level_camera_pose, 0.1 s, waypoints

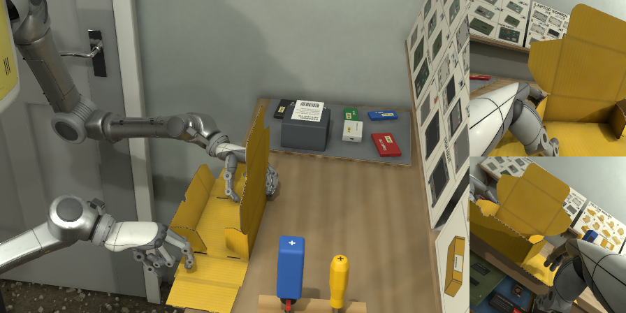R -135 862 962, 50 87 -3, 86 -50 -13, 55, tips 13 15 134, 26 86 135, 7 86 135, -10 43 71. L 30 853 1199, 15 60 -78, -96 28 4, 63, tips 13 -14 131, 25 -94 136, 7 -93 135, -11 -43 71. Base. Camera 880, 0 53 85, 100 1 0
R466716491550587497586450487055t500500500i500500500m500500500r500500500 L507713550515560422404528504063t500500500i500500500m500500500r500500500 B500500500

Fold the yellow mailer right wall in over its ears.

R467719490554583490582445486054i501500500m500501500 L507716549515561422404529505076t497517500i500507500
